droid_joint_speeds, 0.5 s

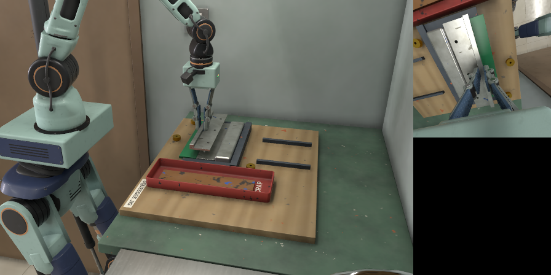R joints -15 17 14 122 -6 41 -58, 381 186 94, 1 1 -100, -100 -3 -1, 11. Torso joints 414. Base. Camera 715 -982 644, -24 86 -44, 96 26 0

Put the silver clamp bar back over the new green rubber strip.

[-0.01, -0.04, 0.01, 0.06, 0.01, -0.02, 0.01, 1.00, 0.000, 0.000, 0.000, 0.000]
